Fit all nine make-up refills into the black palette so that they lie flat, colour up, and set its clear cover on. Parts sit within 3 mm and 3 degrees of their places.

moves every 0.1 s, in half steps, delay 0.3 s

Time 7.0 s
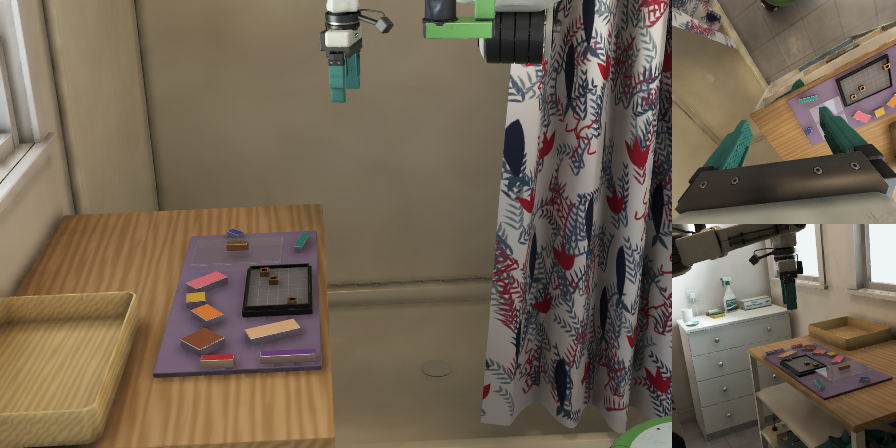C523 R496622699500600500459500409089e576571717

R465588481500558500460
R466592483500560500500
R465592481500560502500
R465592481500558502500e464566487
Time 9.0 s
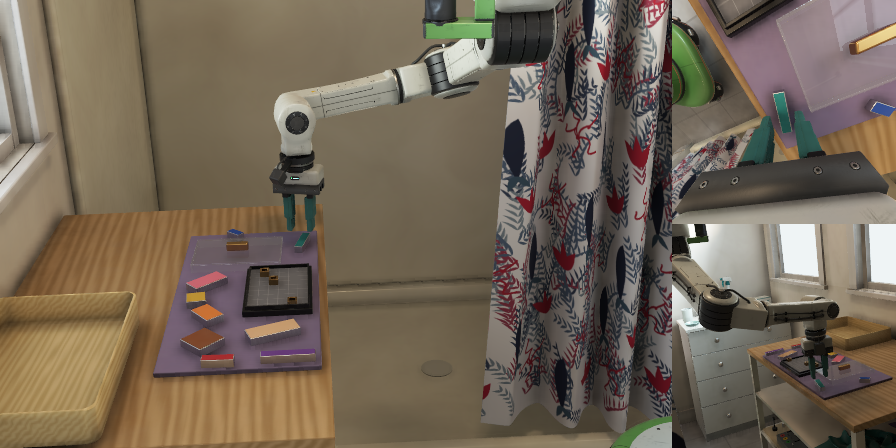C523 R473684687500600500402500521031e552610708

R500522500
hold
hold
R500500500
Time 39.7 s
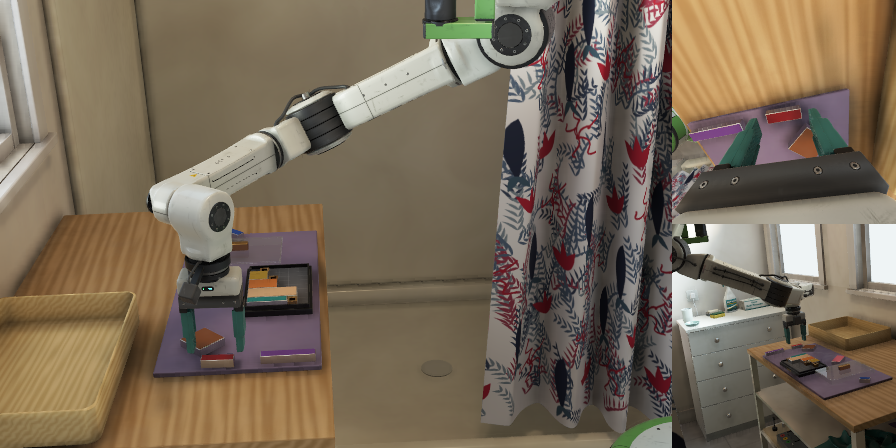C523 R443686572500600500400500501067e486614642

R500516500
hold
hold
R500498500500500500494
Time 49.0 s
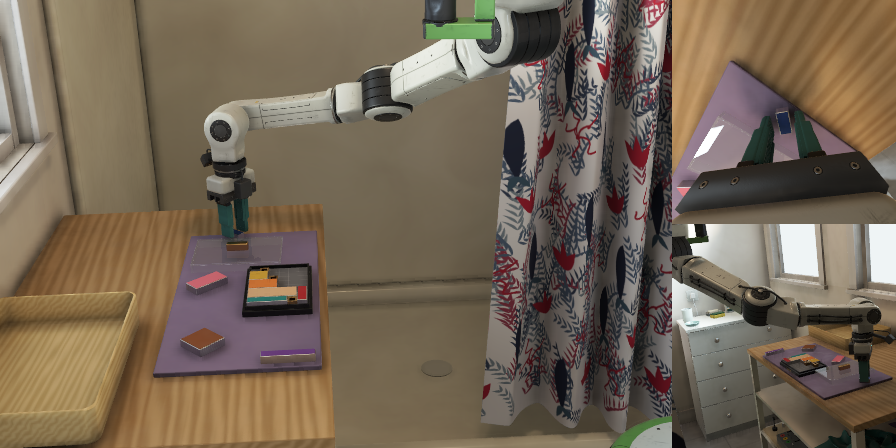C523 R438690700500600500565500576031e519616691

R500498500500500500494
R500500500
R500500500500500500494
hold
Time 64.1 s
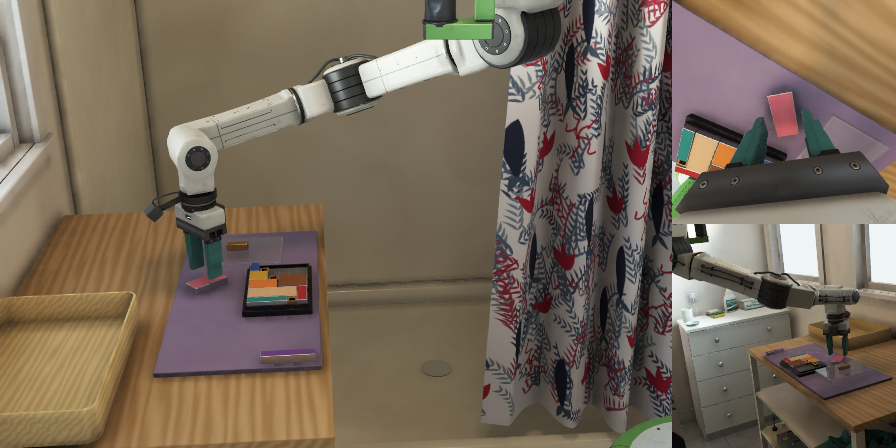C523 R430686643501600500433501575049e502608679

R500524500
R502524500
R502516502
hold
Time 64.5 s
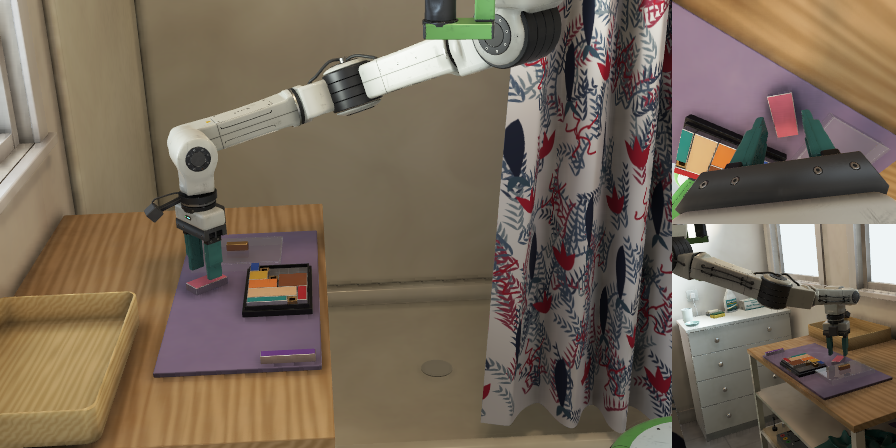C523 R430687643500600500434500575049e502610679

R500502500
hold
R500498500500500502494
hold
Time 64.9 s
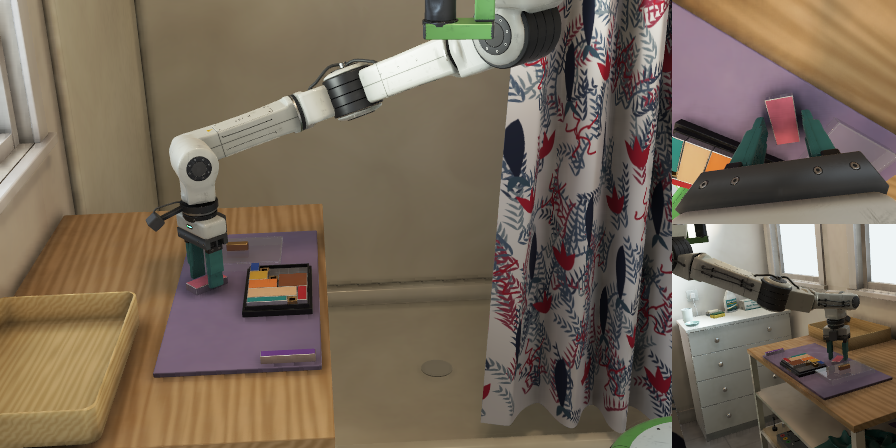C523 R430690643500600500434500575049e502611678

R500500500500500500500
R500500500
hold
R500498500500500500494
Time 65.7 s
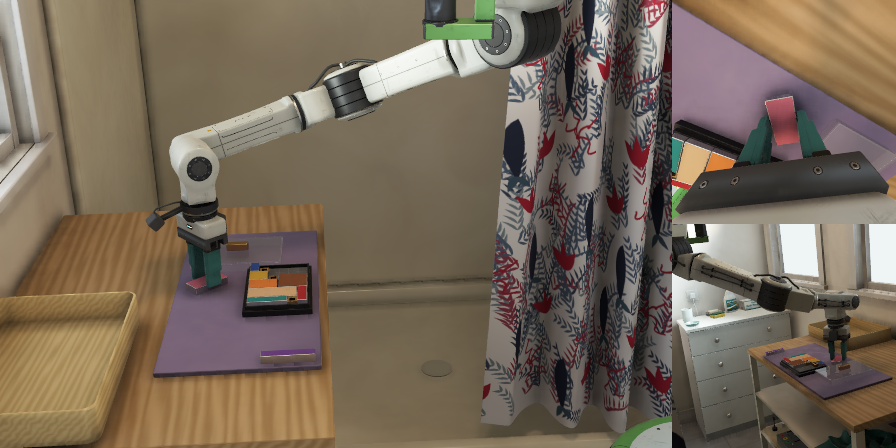C523 R430690643500600500434500575037e502611678

hold
hold
R500500500
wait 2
R500474500
R504450499500502500500
R519444502500512500500
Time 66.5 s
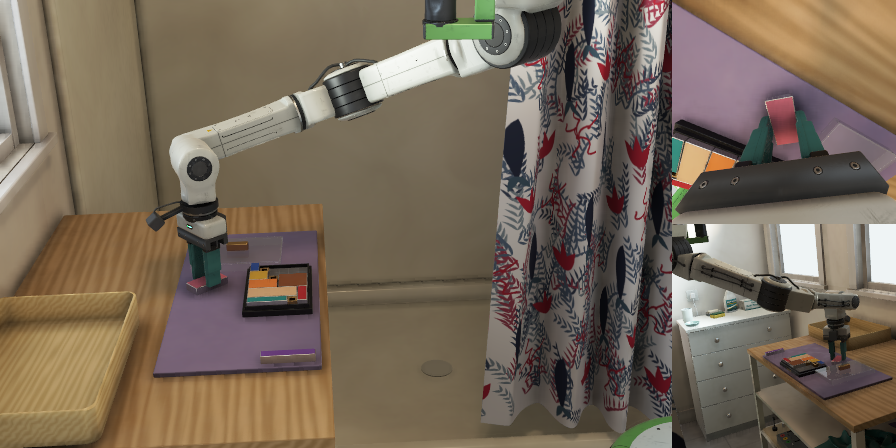C523 R430690643500600500434500575034e502611678

R542454503500524500500e530494536
R567470506500536500500
R587482506500544500500
R600494507500548498500
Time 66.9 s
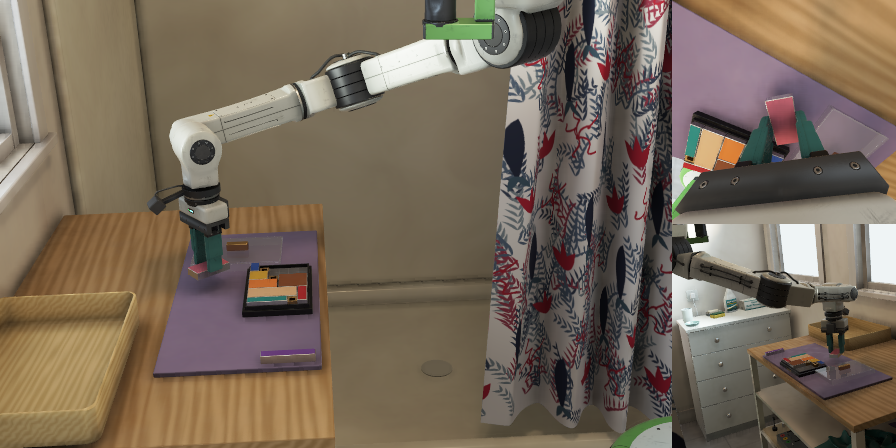C523 R436680644499600500443500582034e505607684

R606498506500550498500
R599506505500548498500
R587514506500544498500e571534524
R564518504500534498500
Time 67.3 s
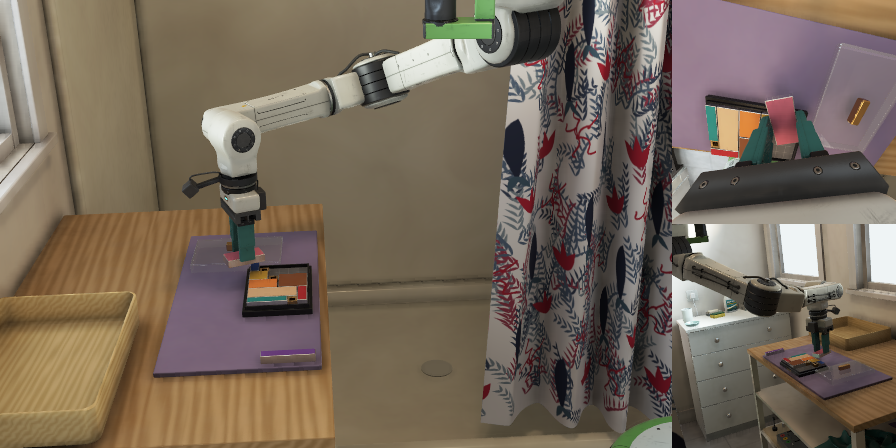C523 R454678645499600500470500595034e520611694

R544518503500522498500
R521510502500510500500
R506504501500504500500
hold
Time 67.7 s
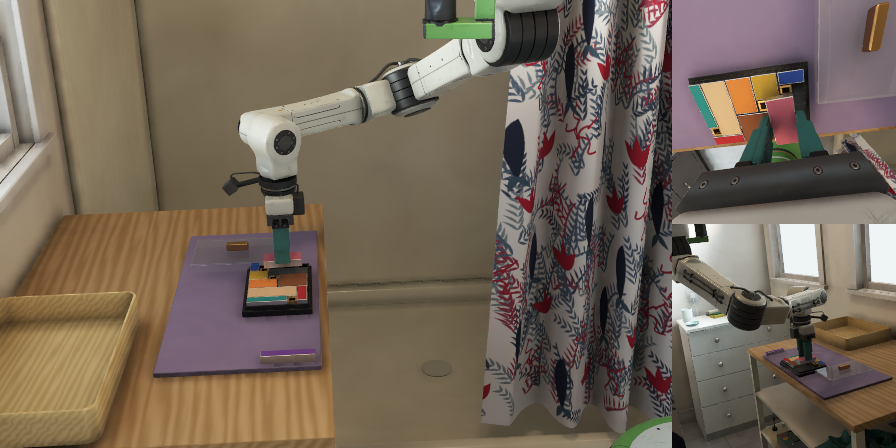C523 R468682646500600500496500600034e532616698

hold
hold
R500508500
R500516498
R500516498
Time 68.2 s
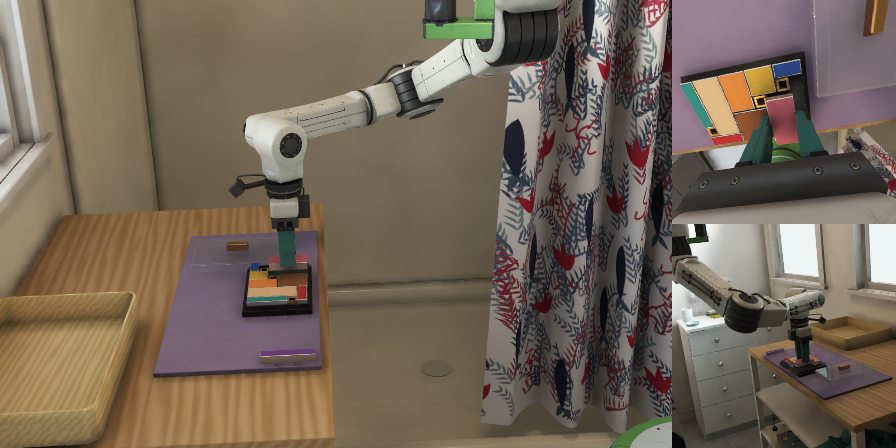C523 R469682646500600500497500600034e533617698

R498510498
R498508498
R500508498
hold
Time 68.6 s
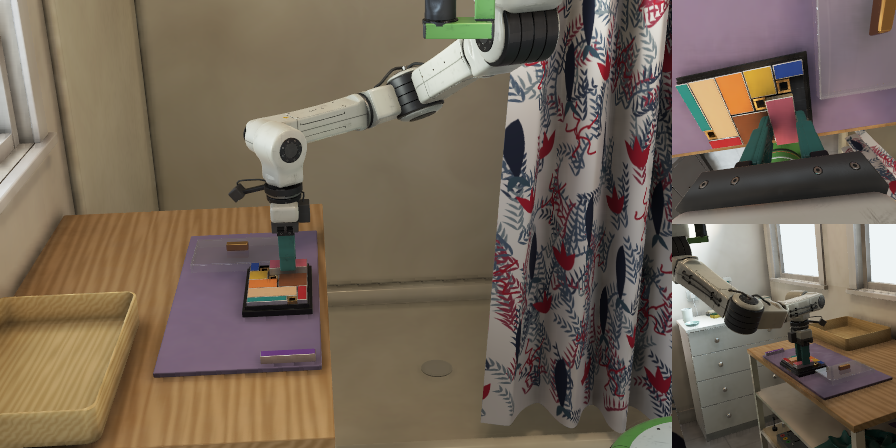C523 R468685646500600500497500600034e533618697

R502502498
hold
hold
hold
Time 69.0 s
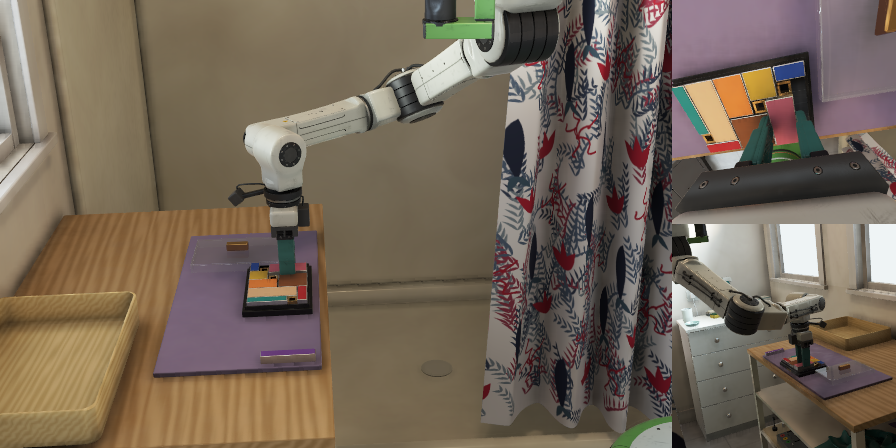C523 R468686645500600500497500600034e532619697

R500498500500500500510
R500498500500500500507
hold
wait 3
R502492500
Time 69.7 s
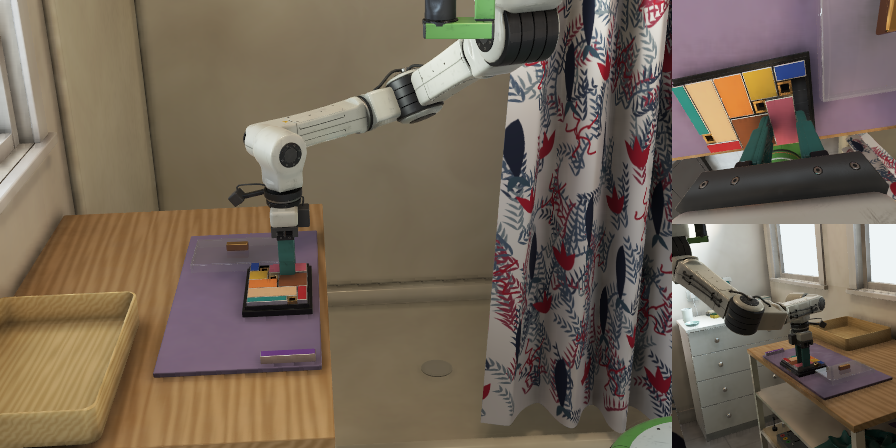C523 R468686645500600500497500600039e532619697

R502476500
R500472490
R500480471
R503490448500500500494
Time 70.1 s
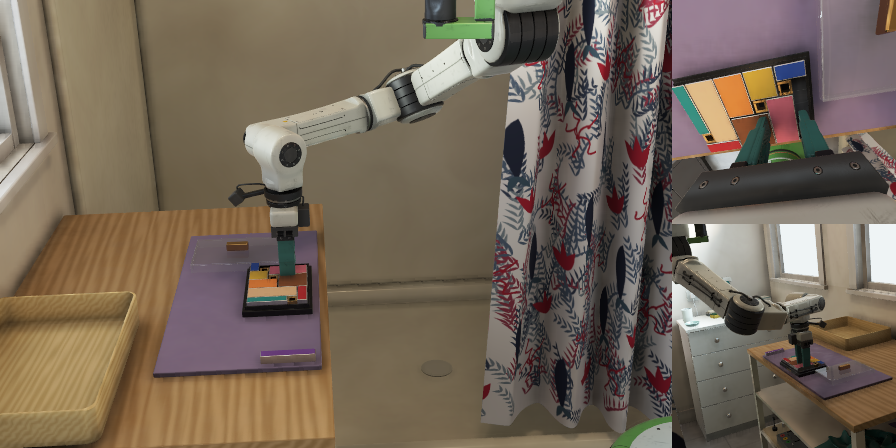C523 R469685645500600500497500600041e532618697

R504494425
R505496409e454522459
R505498399e448524448
R506500394e445522442
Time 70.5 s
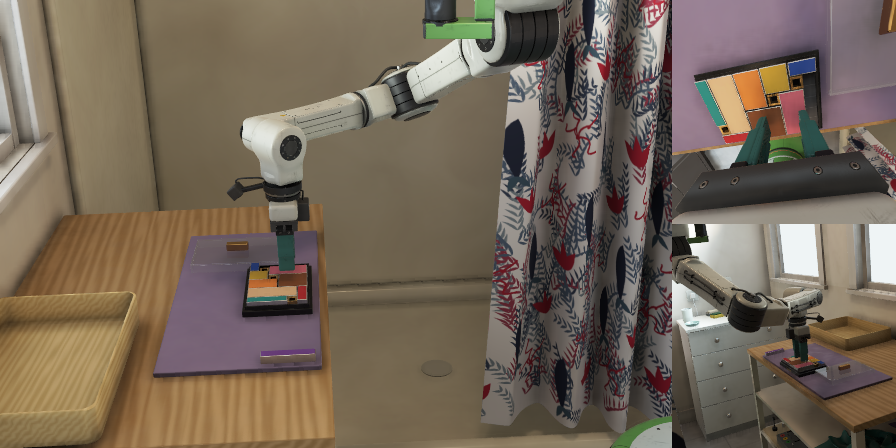C523 R469681637500600500497500600041e527618694

R504500395500500500496e444518439
R504500395e444518432
R506500394e445516428
R505500392e447514424
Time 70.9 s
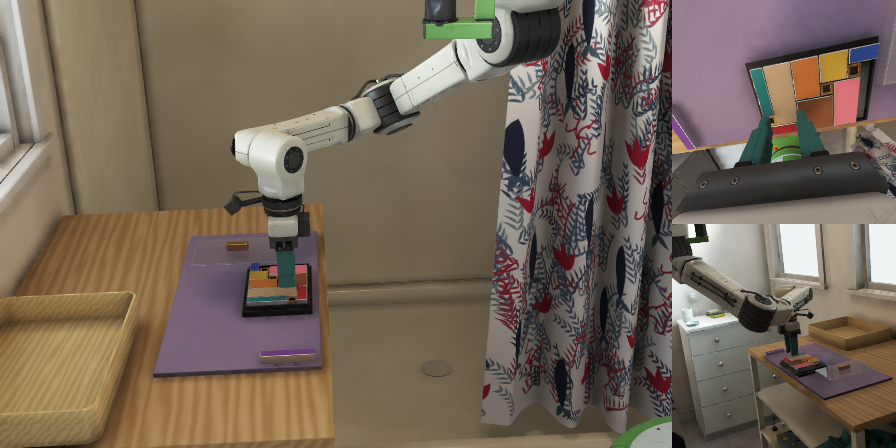C523 R470681616500600500497500600032e515623683

R505500392e450512421
R505504399e458512421
R505512411
R503518430
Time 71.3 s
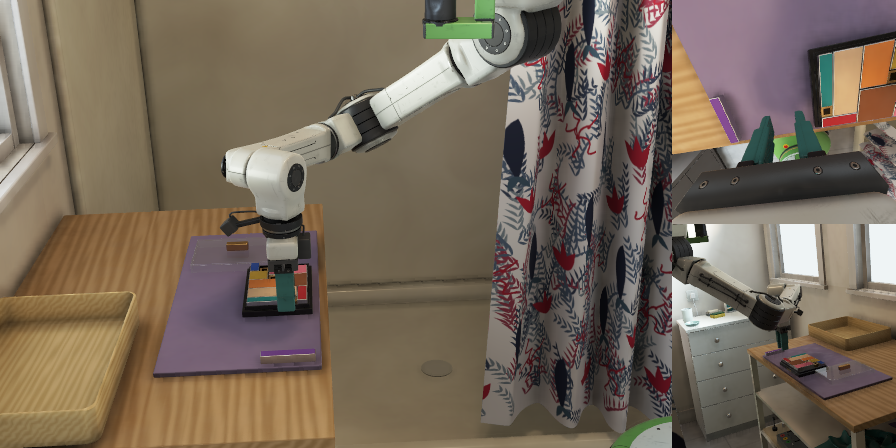C523 R470681594500600500497500600031e504626667

R502520451
R502516471
R501508487
hold
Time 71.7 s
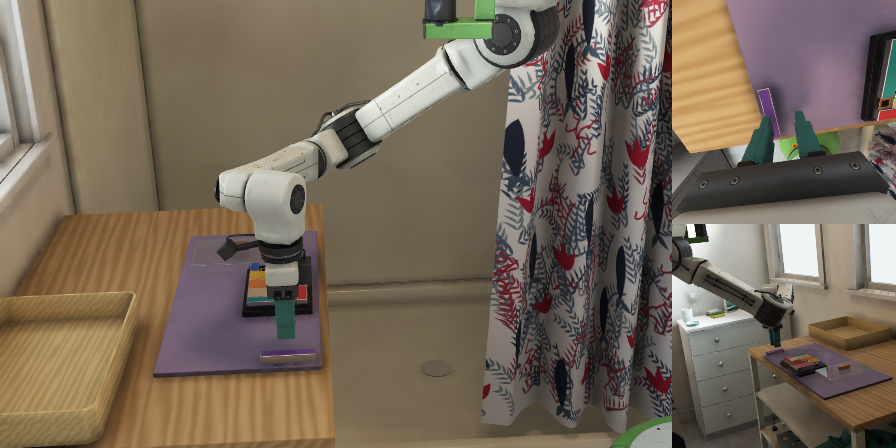C523 R471684577500600500497500600031e499627654

hold
R500512500500498500500
R500524500
R500524500
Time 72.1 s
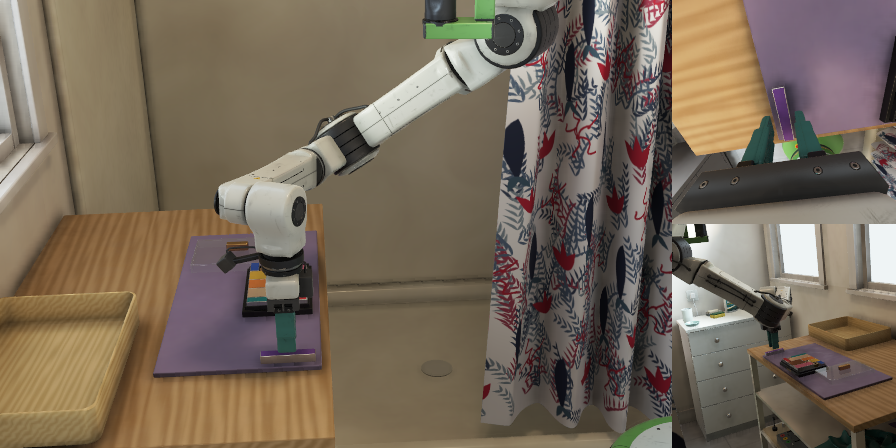C523 R471686574500600500497500600031e498628652

R500514502
hold
R500502500
R500500500500500500494
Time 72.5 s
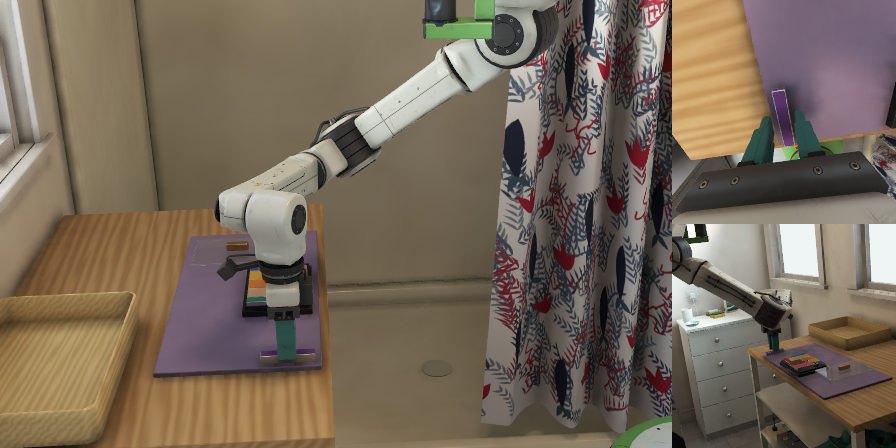C523 R471690574500600500496500600031e499629652

hold
hold
hold
hold
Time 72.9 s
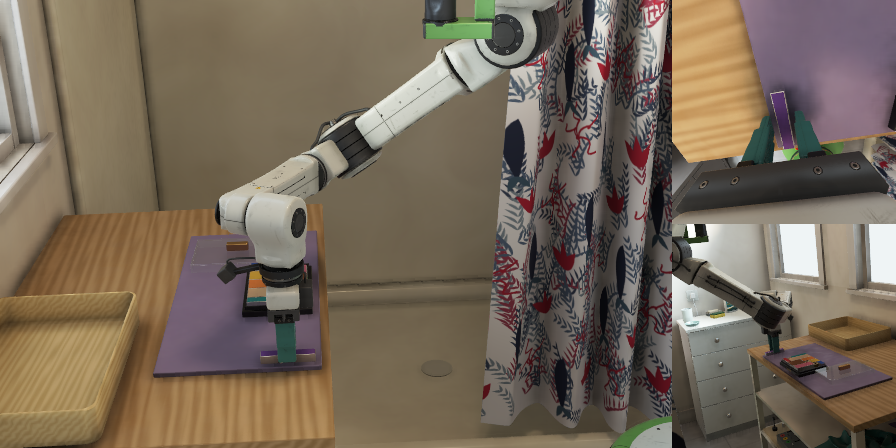C523 R471690574500600500496500600031e499629652

R502500500500500500494
hold
R500500500500500500494
R500498500
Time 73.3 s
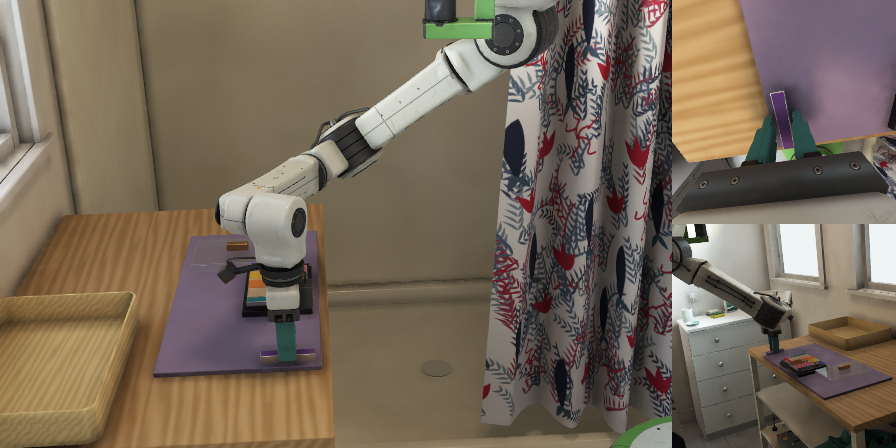C523 R471690574500600500496500600019e499629652

R500498500500500500494
hold
hold
R500500500
hold
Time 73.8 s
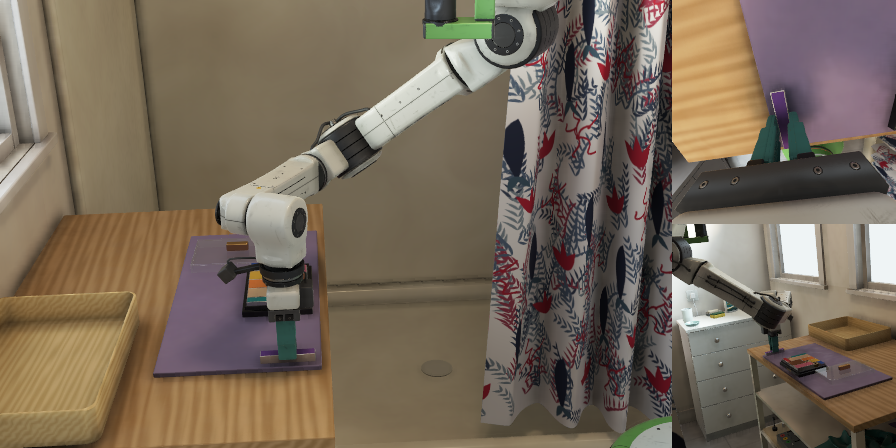C523 R471690574500600500496500600016e499629652

hold
R500474500
R500450502
R498444519
R498454539
R497470562
R495482579e530496563
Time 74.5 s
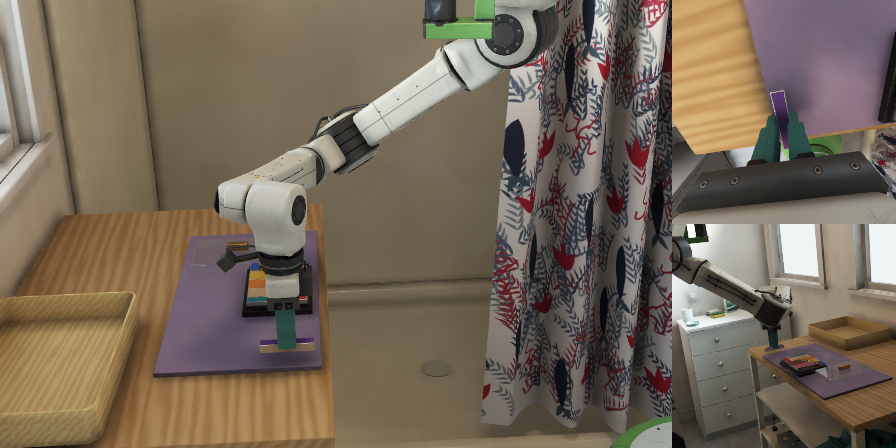C523 R471683575500600500496500600016e498626654

R493492592
R495498597
R493500600
R493500602
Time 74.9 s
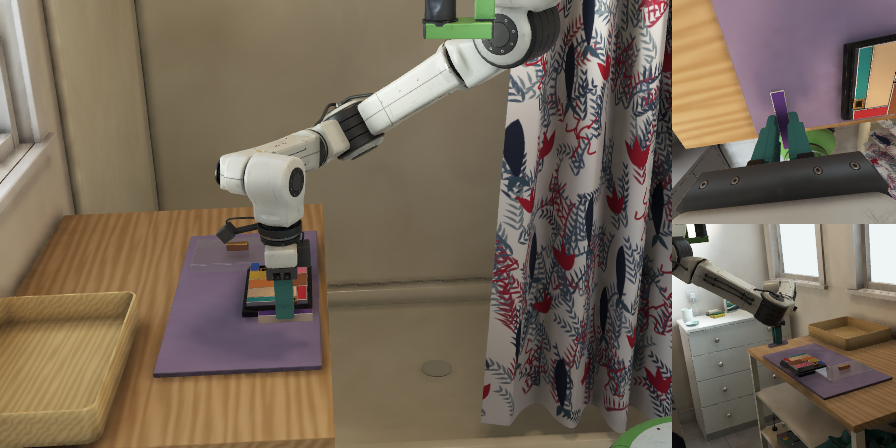C523 R470678591500600500496500600016e503625667

R493498602
R493498602
R493500602e555488556
R493500600
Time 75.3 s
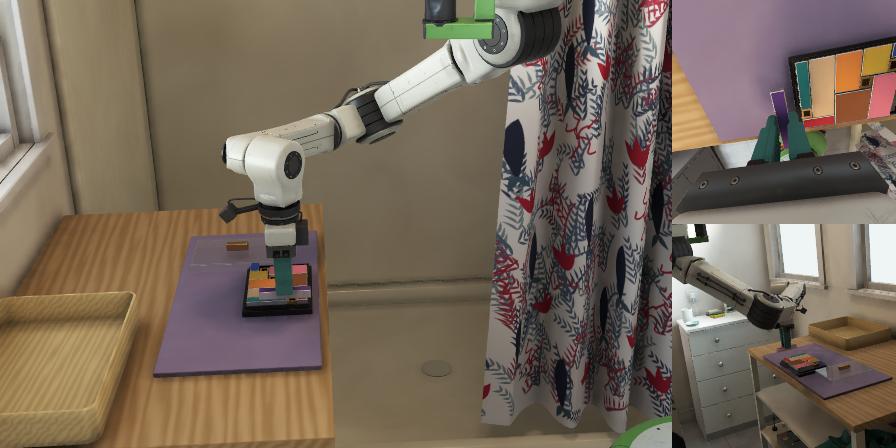C523 R469678612500600500496500600016e513622682

R493500600500502500500
R493500600
R493506592
R495512579
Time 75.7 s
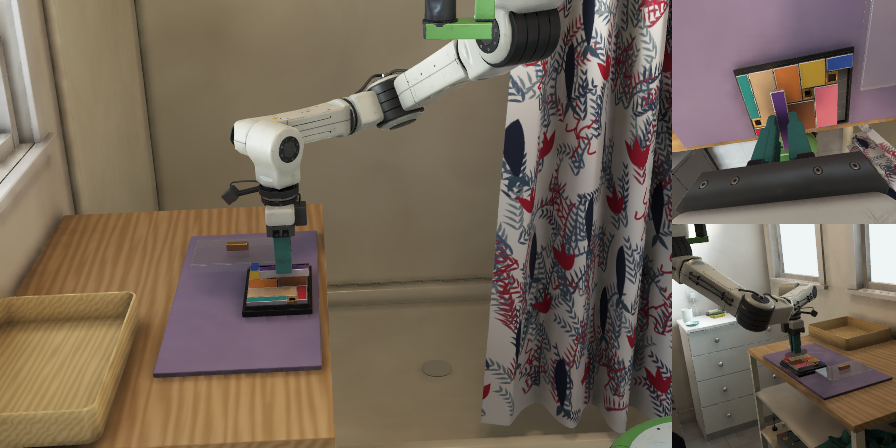C523 R467678633500600500496500600016e525618693

R496516558
R498516537
R498510517
hold
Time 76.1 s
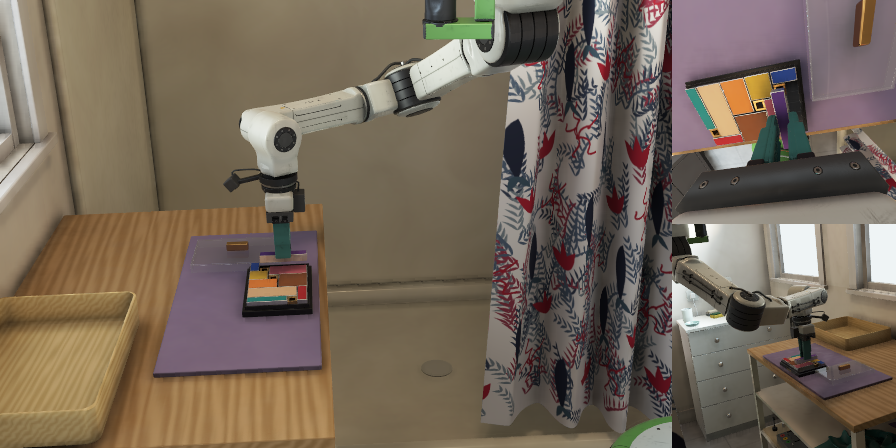C523 R466681650500600500497500600016e533616699

R500500500
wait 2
R502506500
R502514500
R500512498
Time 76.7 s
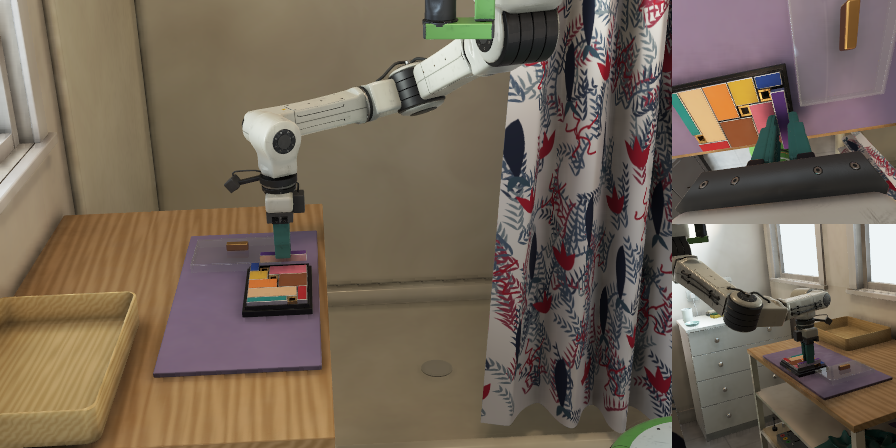C523 R466682652500600500497500600016e534616699

R498506498
R498504500
R498504500
R500504498
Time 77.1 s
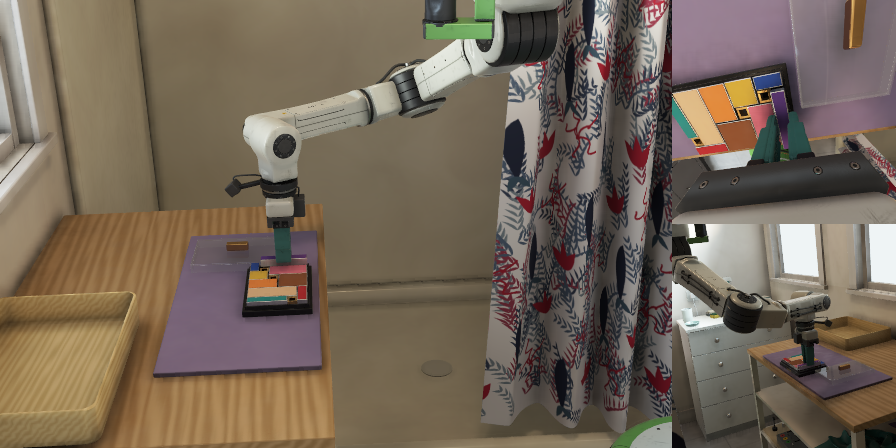C523 R466684652500600500497500600016e534617699

R499504496
R500504498e503508495
R500504500
hold
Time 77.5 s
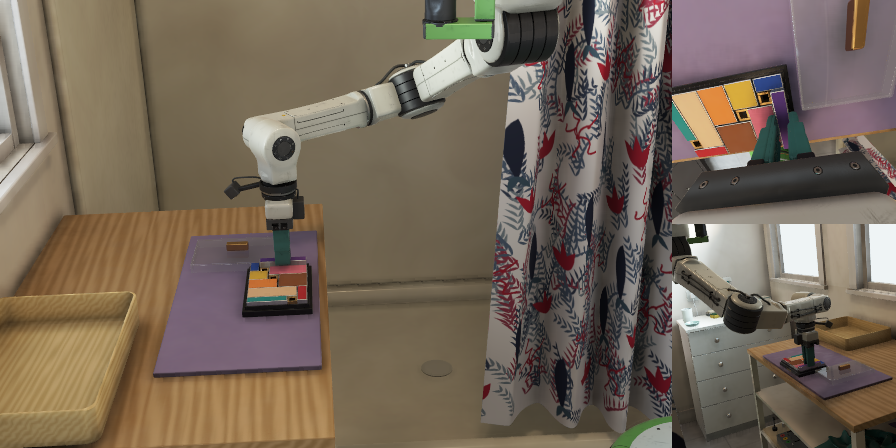C523 R466686652500600500497500600016e533617698

R502502500
hold
hold
hold
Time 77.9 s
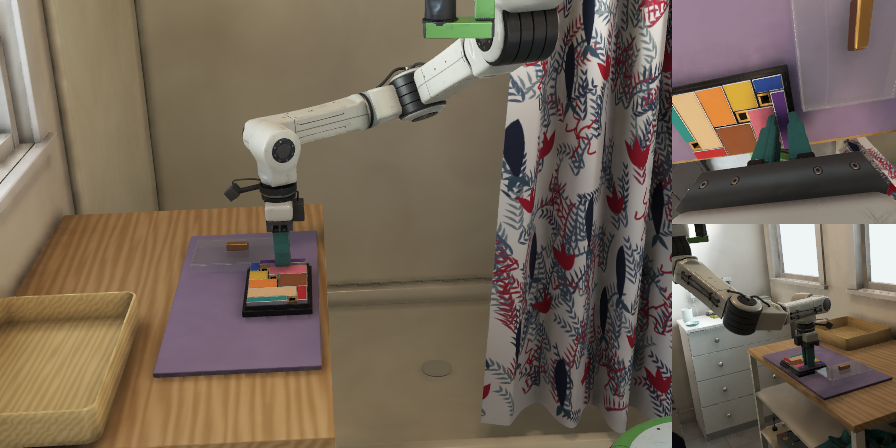C523 R466686652500600500497500600016e534618698

R500498500500500500510
R500498500500500500507
hold
hold
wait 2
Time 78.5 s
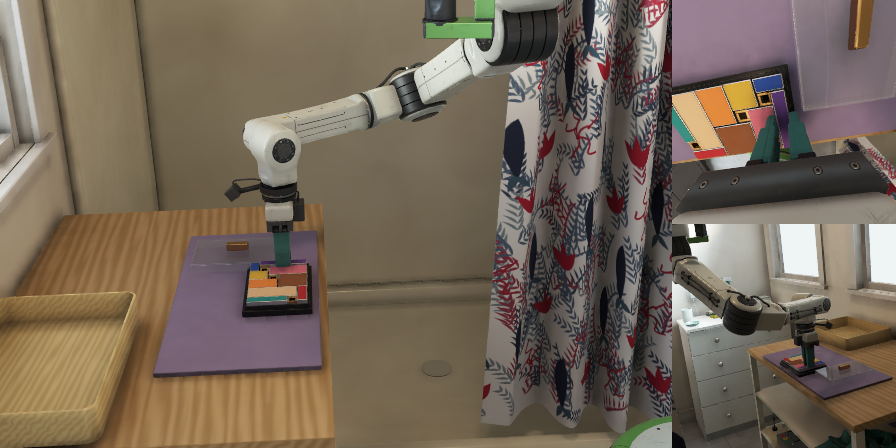C523 R466686652500600500497500600026e534618698

R502492500
R502478500
R490468510500500500509
R471470525
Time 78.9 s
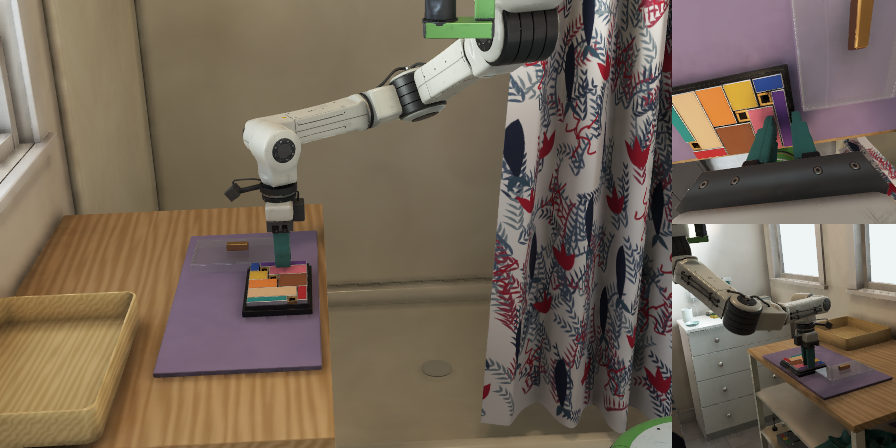C523 R466685652500600500497500600023e534618698

R448478544500502500500
R429486560
R419494571500502500500
R419502571
